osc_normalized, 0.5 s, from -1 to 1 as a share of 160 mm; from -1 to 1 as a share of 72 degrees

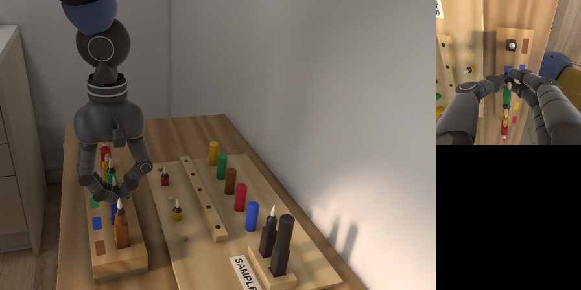R 612 -80 112, 0 0 -100, -96 -27 0, 3, tips 0 -16 177, 15 9 176, -15 9 176. Camera 718 -651 517, 11 87 -47, 99 -9 6

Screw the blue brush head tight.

[-0.001, -0.003, -0.001, 0.003, 0.002, -0.710, 1.00, 0.000, 0.000, 0.000, 0.000, 0.000, 0.000, 0.000, 0.000, 0.000]
